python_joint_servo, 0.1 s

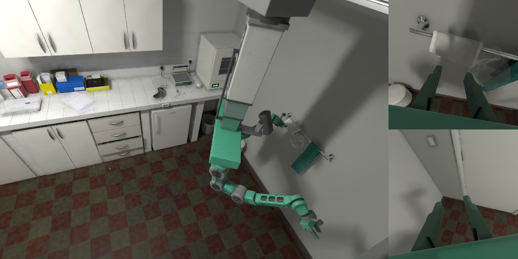R joints 20 10 64 60 19 -95 -144, 634 -503 350, 71 -42 -56, -51 -86 0, 39. L joints 21 1 55 75 144 89 -18, 606 512 295, 72 45 -53, 53 -85 0, 44. Torso joints 407. Base. Camera -174 -987 1512, -4 69 -72, 98 18 12
right.servo_j([0.346, 0.179, 1.111, 1.054, 0.340, -1.651, -2.511])
right.gripper.move(0.039)
left.servo_j([0.370, 0.021, 0.968, 1.316, 2.520, 1.549, -0.314])
left.gripper.move(0.044)
torso.move(0.407)
base.move(0.000, 0.000, 0.000)

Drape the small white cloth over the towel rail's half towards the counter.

finish()
